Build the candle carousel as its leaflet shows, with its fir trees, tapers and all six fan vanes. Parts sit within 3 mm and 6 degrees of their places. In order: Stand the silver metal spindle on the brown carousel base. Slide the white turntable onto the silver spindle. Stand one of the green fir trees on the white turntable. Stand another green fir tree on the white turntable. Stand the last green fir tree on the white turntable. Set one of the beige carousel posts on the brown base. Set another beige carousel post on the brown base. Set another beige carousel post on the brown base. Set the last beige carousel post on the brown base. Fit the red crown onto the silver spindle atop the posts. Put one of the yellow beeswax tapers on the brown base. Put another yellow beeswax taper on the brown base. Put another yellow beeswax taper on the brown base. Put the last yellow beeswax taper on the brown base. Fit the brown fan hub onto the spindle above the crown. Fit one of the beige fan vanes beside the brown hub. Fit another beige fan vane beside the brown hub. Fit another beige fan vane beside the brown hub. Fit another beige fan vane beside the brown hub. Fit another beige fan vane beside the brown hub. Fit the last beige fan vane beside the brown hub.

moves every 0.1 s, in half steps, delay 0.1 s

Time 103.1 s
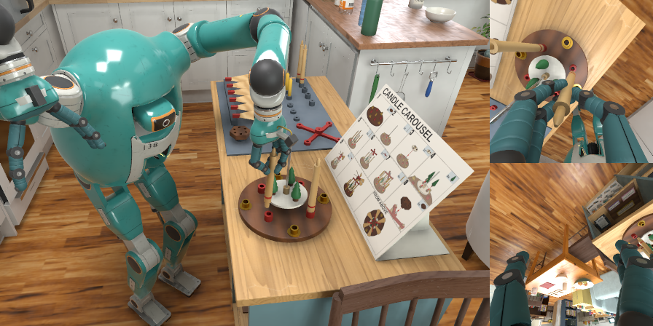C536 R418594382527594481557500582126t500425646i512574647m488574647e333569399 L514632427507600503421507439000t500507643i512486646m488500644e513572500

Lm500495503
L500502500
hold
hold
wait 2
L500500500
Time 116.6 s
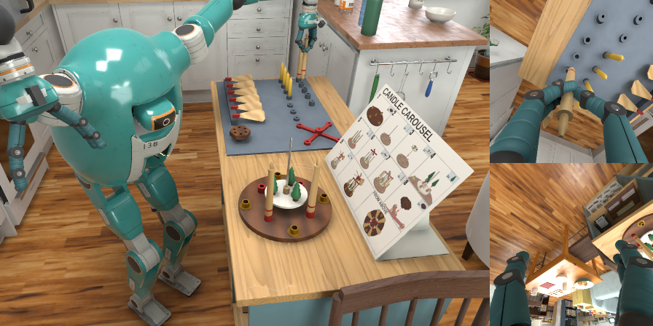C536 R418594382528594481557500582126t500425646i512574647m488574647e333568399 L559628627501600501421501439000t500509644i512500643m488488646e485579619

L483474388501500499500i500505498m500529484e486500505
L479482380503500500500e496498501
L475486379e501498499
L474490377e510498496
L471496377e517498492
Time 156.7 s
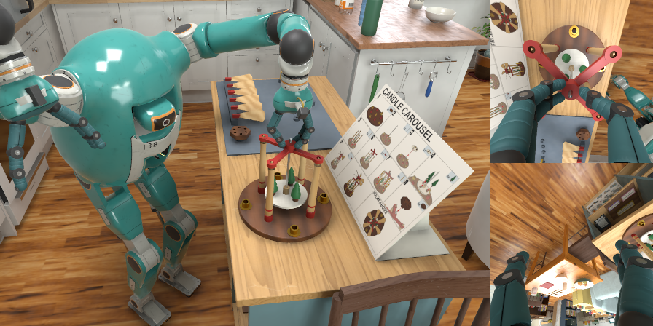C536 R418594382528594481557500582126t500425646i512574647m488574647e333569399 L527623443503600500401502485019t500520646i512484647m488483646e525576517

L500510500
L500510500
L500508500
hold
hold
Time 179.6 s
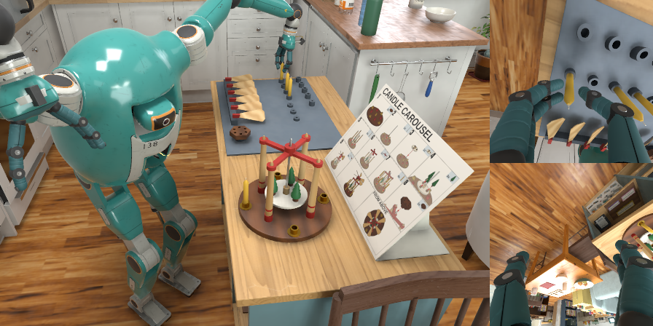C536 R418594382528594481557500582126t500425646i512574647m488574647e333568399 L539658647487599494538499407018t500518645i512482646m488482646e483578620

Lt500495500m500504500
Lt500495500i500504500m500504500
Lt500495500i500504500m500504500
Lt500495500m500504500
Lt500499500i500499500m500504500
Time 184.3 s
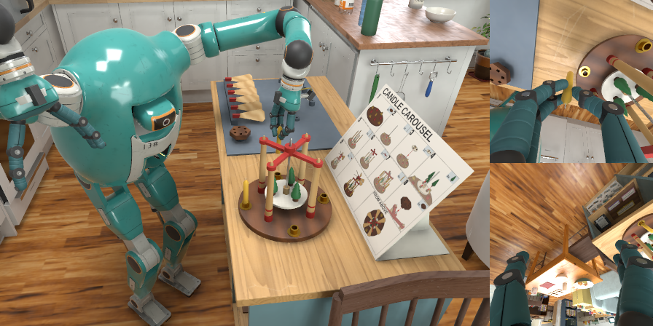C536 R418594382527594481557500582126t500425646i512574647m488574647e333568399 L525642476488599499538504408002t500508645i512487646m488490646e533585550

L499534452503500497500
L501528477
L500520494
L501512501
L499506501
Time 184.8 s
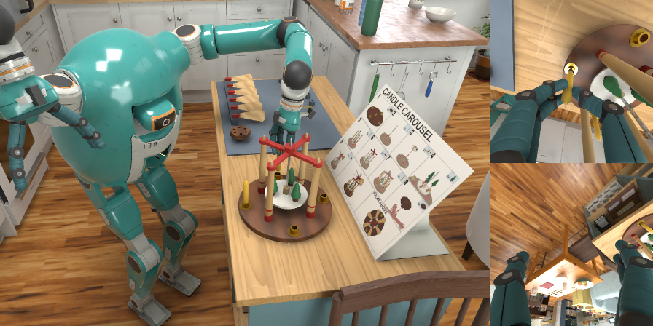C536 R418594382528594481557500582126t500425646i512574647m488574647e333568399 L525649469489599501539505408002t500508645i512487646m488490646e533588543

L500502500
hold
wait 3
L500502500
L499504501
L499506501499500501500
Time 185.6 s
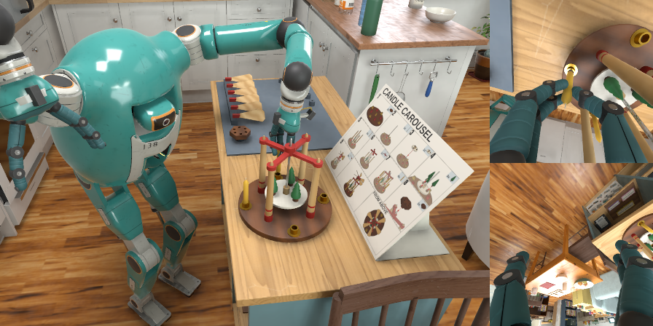C536 R418594382528594481557500582126t500425646i512574647m488574647e333568399 L525649469489599501538505408002t500508645i512487646m488490646e534588543

L500508500
L500510500
L500512500
L500512500
L500512500
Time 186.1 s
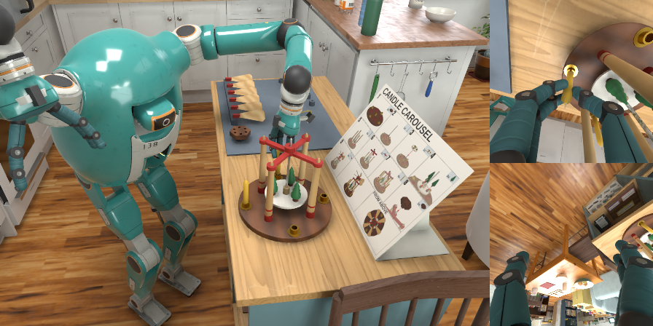C536 R418594382528594481557500582126t500425646i512574647m488574647e333568399 L525652469489599500539504408002t500508645i512487646m488490646e534590543

L500510500
L500510500
L500510500
L500512500
L500510500
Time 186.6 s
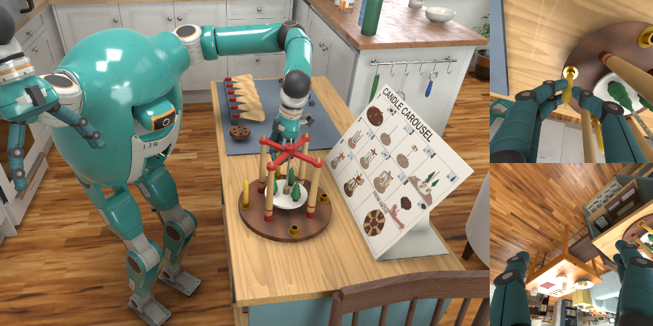C536 R418594382528594481557500582126t500425646i512574647m488574647e333568399 L525655469489599500538504408002t500508645i512487646m488490646e534591543

L500508500
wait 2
Lt500492496
Lt500497498i500504499m500502499
Lt500507500i500497500m500495500
Lt500513500i500493500m500491500
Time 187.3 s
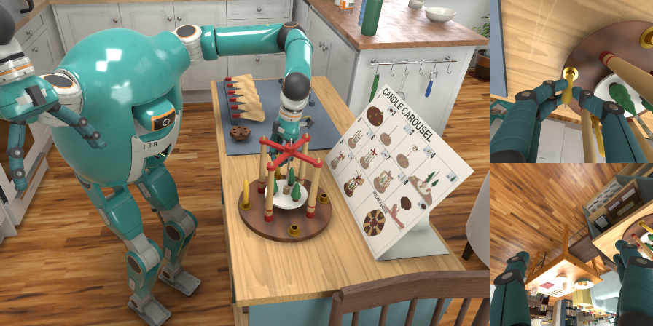C536 R418594382528594481557500582126t500425646i512574647m488574647e333568399 L525656469489599500538504408008t500512645i512486646m488488646e534592543

Lt500513501i500492501m500490501
Lt500508501i500494501m500492501
Lt500503500i500497500m500497500
Li500499500
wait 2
L500494500
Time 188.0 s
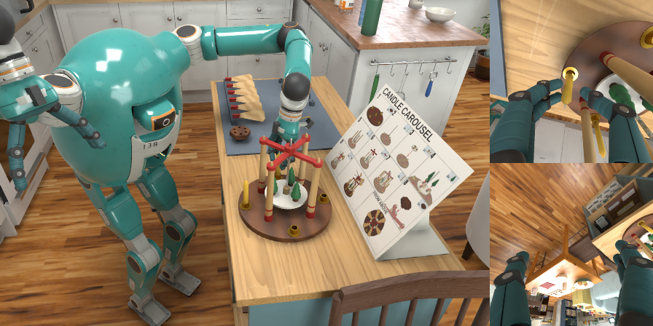C536 R418594382528594481557500582126t500425646i512574647m488574647e333568399 L525656469489599500538504408025t500522645i512479647m488479646e534592543

L500486500
L500474500
L500462503
L499446514
L497438530
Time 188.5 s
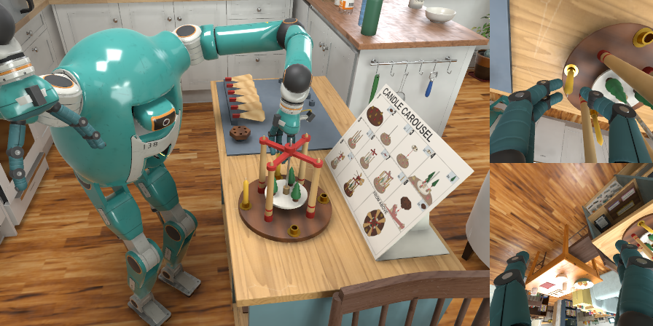C536 R418594382528594481557500582126t500425646i512574647m488574647e333568399 L525645471489599500539504408025t500522645i512479647m488479646e534588545

L495438554499498501500
L497446576499496501500
L502458599500496500500
L507470613501494501500e473474612
L512480619500494503500
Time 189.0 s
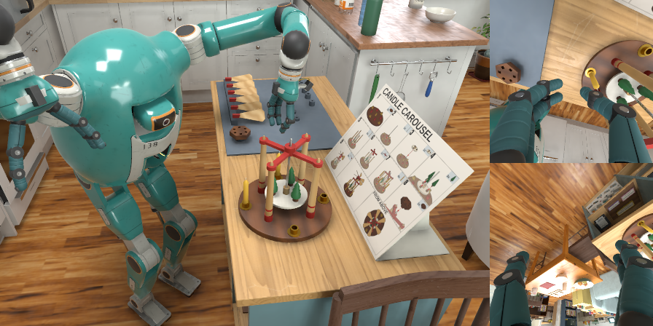C536 R418594382528594481557500582126t500425646i512574647m488574647e333568399 L525634496488599498543503410025t500522645i512479647m488479646e529581568

L514488621499494501500
L515494622
L517498621500496500500
L519498621500494500500
L518500622501494501500
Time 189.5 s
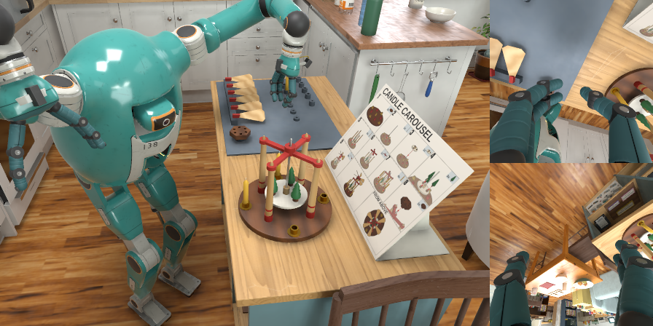C536 R418594382528594481557500582126t500425646i512574647m488574647e333568399 L529632526489599496546502411025t500522645i512479647m488479646e512577598

L518502622501494501500
L519502621500494500500
L519502621499494499500e416488553
L519504621500494500500e422494545
L519506621500494500500e431496534
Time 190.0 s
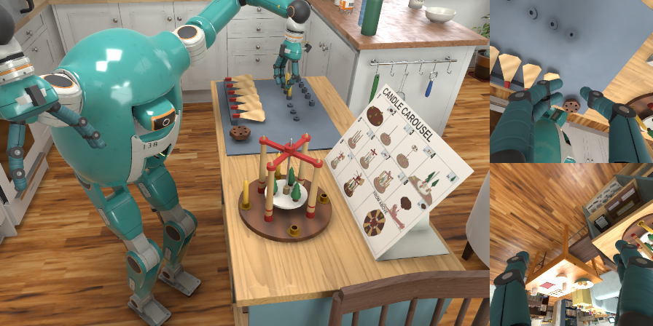C536 R418594382528594481557500582126t500425646i512574647m488574647e333568399 L535633562488599495552501415025t500522645i512479647m488479646e489574615

L519508621500494500500e438496527
L519506621500494500500e447496519
L519508621500494500500e458498514
L518512620500494500500e468500510
L519514618499494499500e477500508
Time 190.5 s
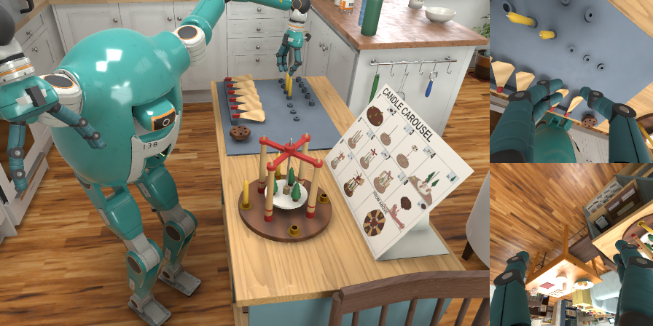C536 R418594382528594481557500582126t500425646i512574647m488574647e333568399 L540636595488599492557500418025t500522645i512479647m488479646e476573621

L520524615499494499500e490502504
L517530610500494500500e500506503
L514534588501494499500
L510532564501496499500
L506526538
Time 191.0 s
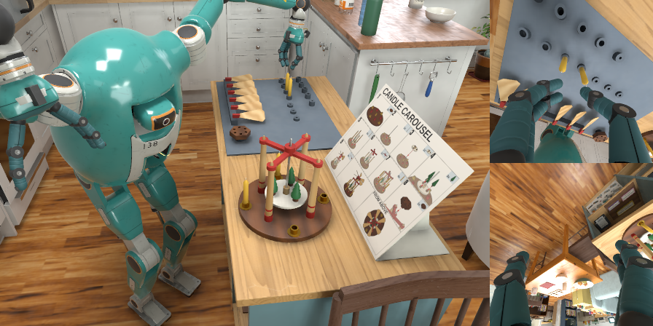C536 R418594382528594481557500582126t500425646i512574647m488574647e333568399 L543644619489599491561499421025t500522645i512479647m488479646e476574621

L504518516501498499500
L501510504
hold
hold
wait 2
L501506499
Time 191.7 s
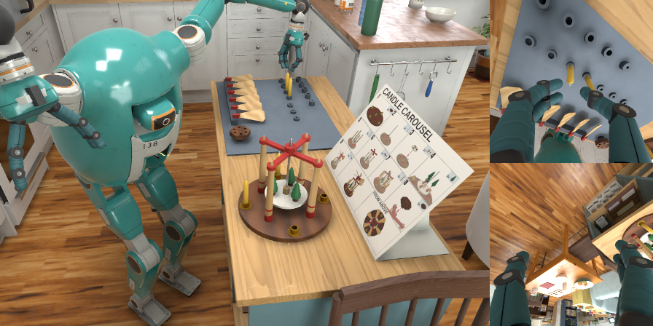C536 R418594382528594481557500582126t500425646i512574647m488574647e333568399 L543646620490599491561499421025t500522645i512479647m488479646e476575621

L501514499
L500528500
L500538500
L500542500
L500540500
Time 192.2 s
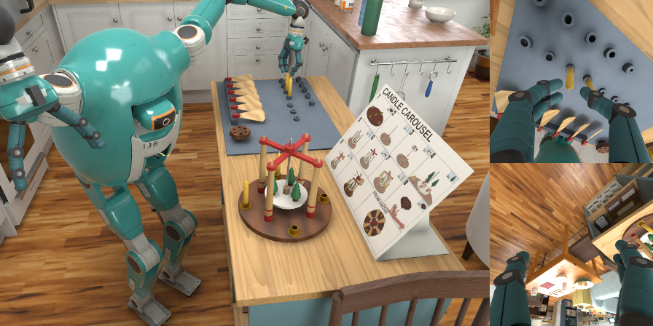C536 R418594382528594481557500582126t500425646i512574647m488574647e333568399 L544652620490599491561499421025t500522645i512479647m488479646e478575621

L500530500e508510500
L500518500
L499508501500500500500
L499502501
hold
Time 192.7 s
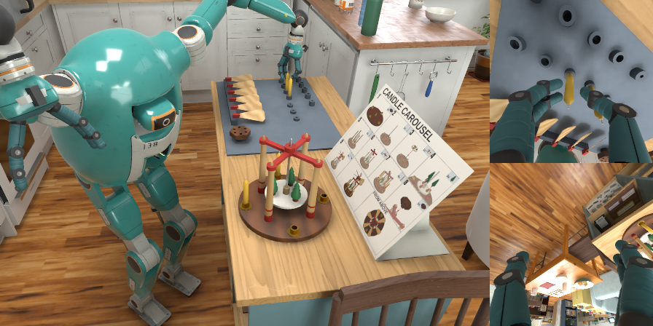C536 R418594382528594481557500582126t500425646i512574647m488574647e333568399 L543658620489599491561499421025t500522645i512479647m488479646e479576621

Lt500496500i500505499m500504500
Li500506499
Lt500496500i500505500m500504500
Lt500496500i500504500m500504500
Lt500496500i500504500m500504500
Lt500496500i500505500m500504500
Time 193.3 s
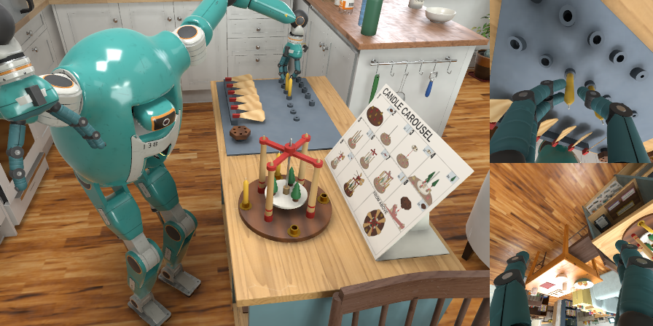C536 R418594382528594481557500582126t500425646i512574647m488574647e333568399 L543658620489599491561499421013t500516645i512486646m488485646e479576621

Lt500496500i500505500m500504500
Lt500496500i500505500m500504500
Lt500496500i500505500m500504500
Lt500501500i500500499m500505500
Lt500498499i500502499m500501499
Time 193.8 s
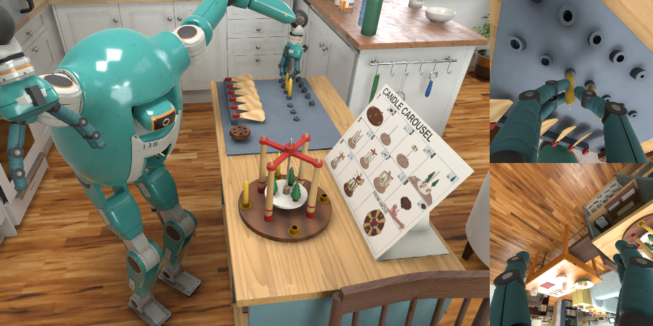C536 R418594382528594481557500582126t500425646i512574647m488574647e333568399 L543658620489599491561499421006t500513646i512490647m488490647e479576621

Lt500493497i500505498m500503498
Lt500491497m500503498
Lt500493497
Li500505498m500505498
hold
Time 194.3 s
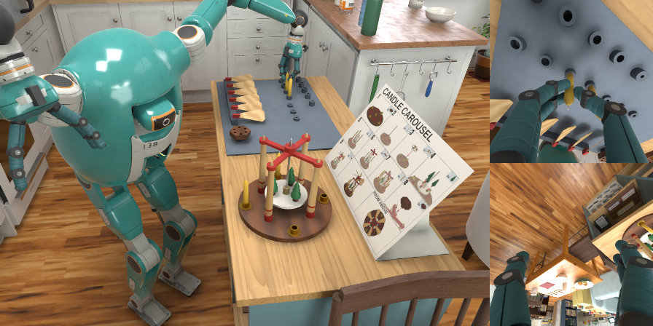C536 R418594382528594481557500582126t500425646i512574647m488574647e333568399 L543658620489599491561499421003t500511645i512491646m488490646e479576621

hold
L500494500
L500486500
L500476500
L501466499
L512454492500504500500
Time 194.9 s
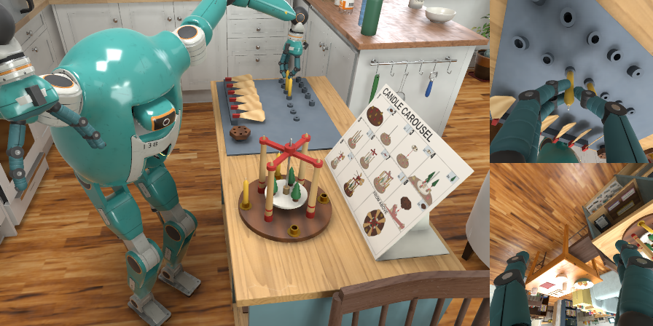C536 R418594382528594481557500582126t500425646i512574647m488574647e333568399 L544652620490599491561499421003t500511645i512491646m488490646e478576621

L523446481500508500500
L540446460501512501500
L549450438501514501500e545506483
L550460416500516500500
L544470397500516500500
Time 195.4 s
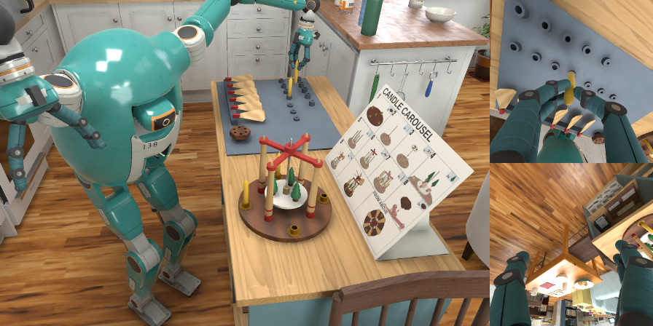C536 R418594382527594481557500582126t500425646i512574647m488574647e333569399 L554640607489599493552500415003t500511645i512491646m488490646e487576617

L531480384500516500500
L519486376500516500500
L511492373500516500500
L505494373500516500500
L502496373500514500500
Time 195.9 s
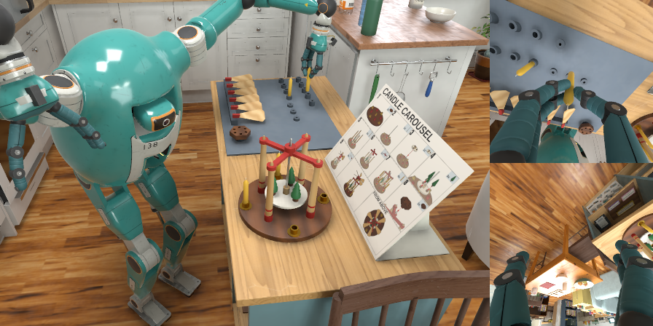C536 R418594382527594481557500582126t500425646i512574647m488574647e333569399 L559636574488599496538501408003t500511645i512491646m488490646e500576610

L501498374500514500500
L499500373500514500500
L499498373500514500500e557502441
L498498374499514499500e558504436
L498498374499514499500e557502426
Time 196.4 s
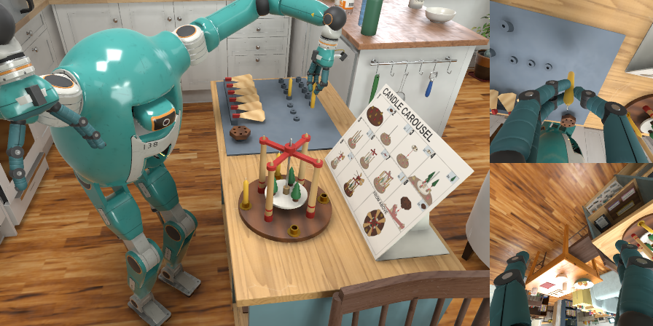C536 R418594382527594481557500582126t500425646i512574647m488574647e333568399 L559635536488599498524501403003t500511645i512491646m488490646e515578595

L495506374500514500500e557508417
L498500371500514500500e552508411
L498502374500512500500e548508401
L498502374499512499500e539506398
L495504374499514499500
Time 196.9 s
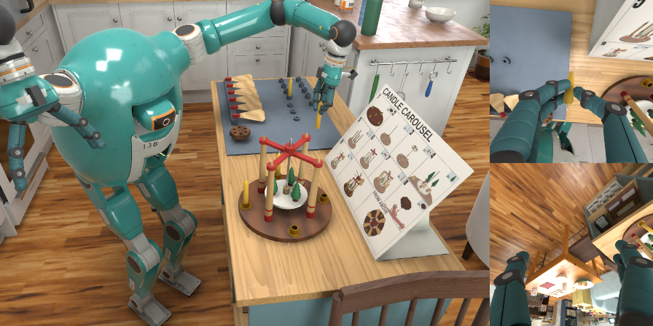C536 R418594382527594481557500582126t500425646i512574647m488574647e333568399 L558636501488599500512501401003t500511645i512491646m488490646e529580570

L495504374499514499500
L495504374499514499500
L495506374501516499500
L495512374501516499500
L494516375499516499500
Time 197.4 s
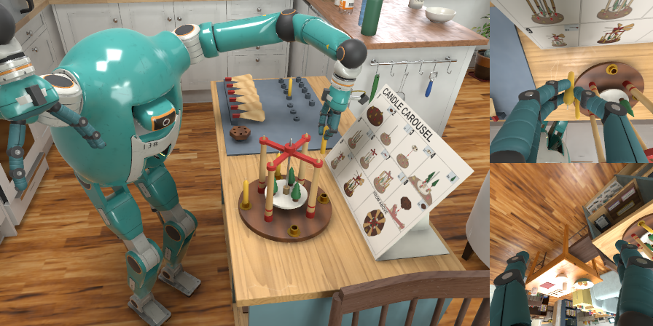C536 R418594382527594481557500582126t500425646i512574647m488574647e333568399 L557638467488599503498502400003t500511645i512491646m488490646e532584536

L493522387499514499500t500493498i500507498m500506498
L494528399500514497500t500492497i500507497m500507497
L496534428500512497500i500507497
L498534453499508499500i500507497m500508497
L502530479t500493497i500505498m500507498
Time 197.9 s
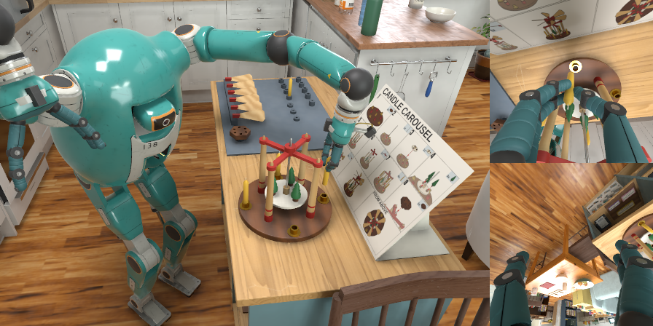C536 R418594382527594481557500582126t500425646i512574647m488574647e333568399 L555645447489599504488503401002t500510645i512492646m488490646e524590509

L502522493t500495498i500504499m500505498
L500512500499500499500
L500506500
hold
hold
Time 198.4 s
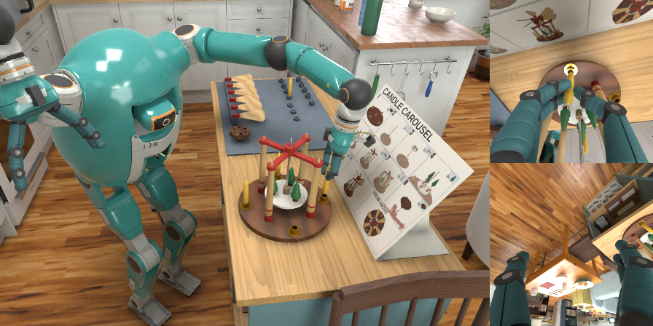C536 R418594382528594481557500582126t500425646i512574647m488574647e333568399 L556648446489599503487502401003t500511645i512492647m488490646e524592508

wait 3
L500502500
L500502500501500499500
L499506501
L499508501500500497500
L500510503500500497500
L499508501
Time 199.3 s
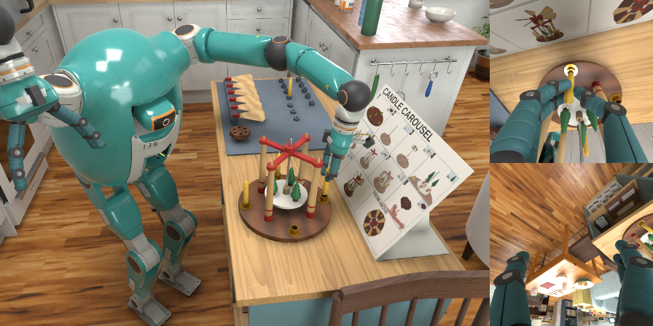C536 R418594382528594481557500582126t500425646i512574647m488574647e333568399 L555650446491600504487503401003t500511645i512492647m488490646e524592509

L500510500501500499500
L500510500
L500510500
L500510500
L500510500
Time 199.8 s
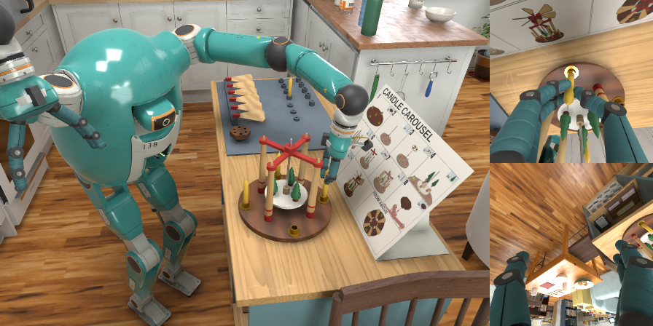C536 R418594382528594481557500582126t500425646i512574647m488574647e333568399 L555652446492600504487503401003t500511645i512492647m488490646e525593509

L500510500
L499508499
L499508499
L500508500
L500508500
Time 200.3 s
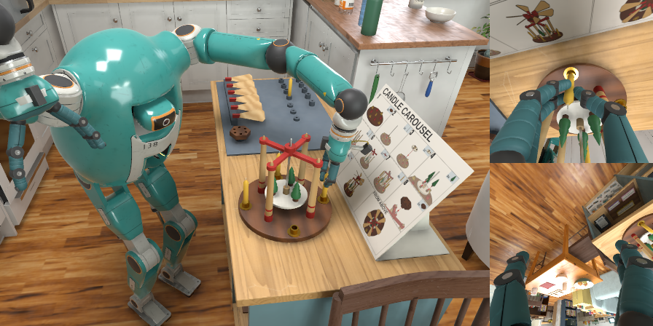C536 R418594382528594481557500582126t500425646i512574647m488574647e333568399 L555655446492600505487503401003t500511645i512492647m488490646e525595509

L500504500
hold
hold
Lt500497499i500502499m500503499
Lt500501500i500501500m500500501
Lt500502500i500498500m500498500
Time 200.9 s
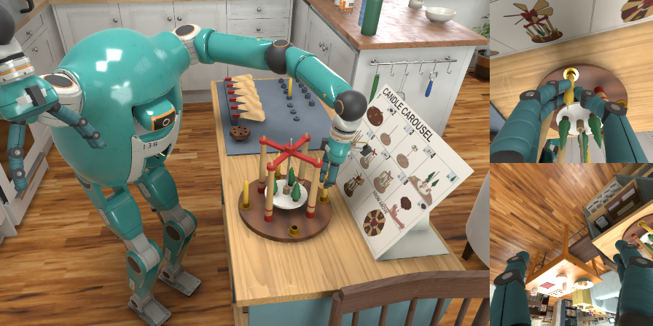C536 R418594382528594481557500582126t500425646i512574647m488574647e333568399 L555655446492600504487503401004t500512645i512492647m488489647e525595509

Lt500503500i500497500m500497500
Lt500503500i500496500m500496500
Lt500507500i500489500m500491500
Lt500507500i500489500m500492500
Li500493500m500495500
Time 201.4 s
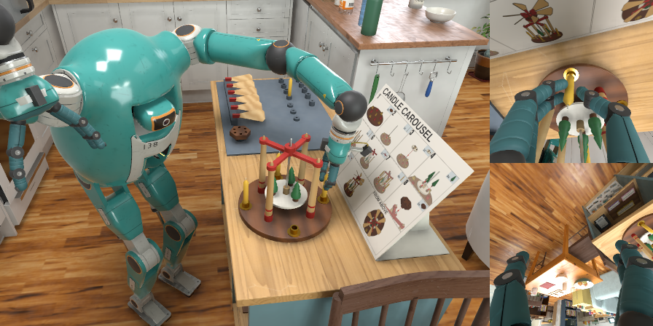C536 R418594382528594481557500582126t500425646i512574647m488574647e333568399 L555656446492600504487503401019t500519645i512482647m488482646e525595509

Lt500503500
hold
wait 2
L500494500
L500486500
L500470500
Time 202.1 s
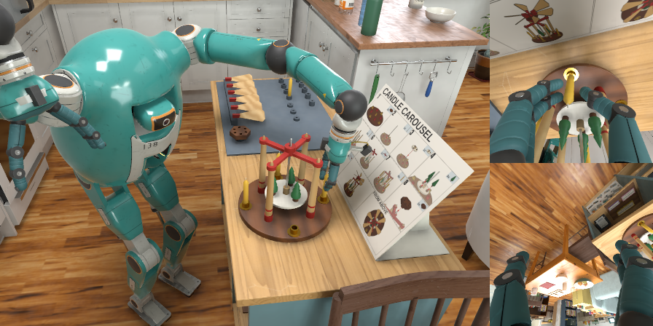C536 R418594382528594481557500582126t500425646i512574647m488574647e333568399 L555654446492600504487503401024t500522645i512480647m488480647e525594509

L501458504
L502444517
L502438534
L503438562e523454574
L502448588499500499500
